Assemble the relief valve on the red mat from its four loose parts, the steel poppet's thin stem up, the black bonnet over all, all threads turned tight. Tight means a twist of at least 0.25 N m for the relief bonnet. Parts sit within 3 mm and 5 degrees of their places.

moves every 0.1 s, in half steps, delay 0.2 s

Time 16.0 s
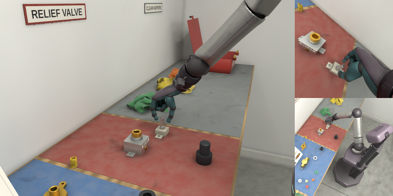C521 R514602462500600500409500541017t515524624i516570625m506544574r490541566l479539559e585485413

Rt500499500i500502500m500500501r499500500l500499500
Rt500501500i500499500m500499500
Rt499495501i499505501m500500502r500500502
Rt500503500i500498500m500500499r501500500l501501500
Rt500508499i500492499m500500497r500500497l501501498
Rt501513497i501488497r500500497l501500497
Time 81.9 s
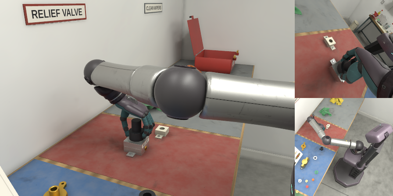C521 R491602438499600501600501504039t508519624i523569625m505576626r487571622l472570609e517540361

Rt516542484r501492498
hold
Rt517543484
hold
Rt508534487i497486495m499487496r501493498
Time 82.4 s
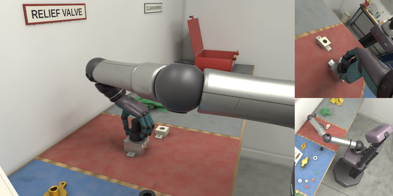C521 R491602438499600501599501487038t510519624i523569625m505576626r487571622l472570609e517540368

Rt493505499i499496499m500496499r501498499
Rt489478506i502505501m501504501r500502500l500501500
Rt490470508i502508501m501507501r500505501l500503500
Rt490471506i502509501m501509500r500507501l500505500
Rt487459505i500515501m500514500r500514500l500516500
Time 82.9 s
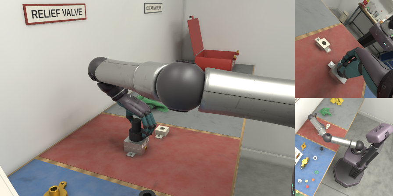C521 R493601439499600501599501484013t530542618i522566624m504574625r487570621l472571609e517540369

Rt485453504i499514501m500510500r500514500l500516500
Rt479452500i498510500m499504500
Rt491490499i499505500
R504498499t499509501
Rt503514502
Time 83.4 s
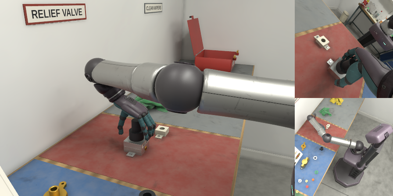C521 R491602436500600500599500486079t513493622i521585625m504587626r487587622l472589609e517540368

Rt503509501
hold
Rt501502500
R503498500
R503488500e504484505
R503472500e506468508
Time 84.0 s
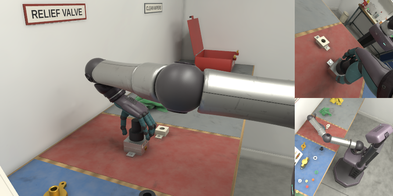C521 R491601437500600500599500486065t515507624i521586626m504587626r487587622l472589609e517540369

R503442500
R503414500
R503388500e517432513
R503374500e529408526
R504382502e542390541
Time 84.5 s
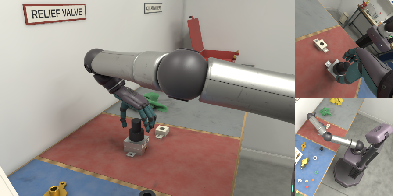C521 R491592437500600500599500486064t515508624i521586626m504587626r487587622l472589609e518534369

R506400501e554384557
R503430500e546414550
Re530450535
hold
hold
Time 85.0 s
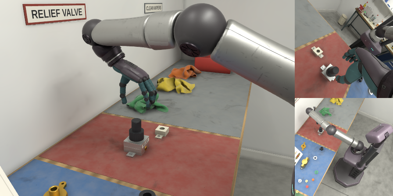C521 R492574437500600499599500486064t515508624i521586626m504587626r487587622l472589609e526514376

hold
R503498500
hold
hold
hold
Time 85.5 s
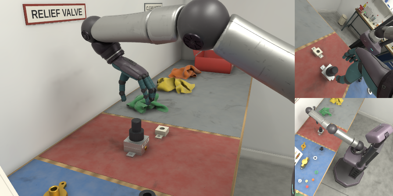C521 R491572437500600500599500486064t515508624i521586626m504587626r487587622l472589609e528511378

hold
hold
hold
hold
hold
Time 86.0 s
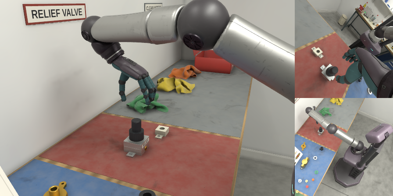C521 R491572437500600500599500486064t515508624i521586626m504587626r487587622l472589609e528511378

done
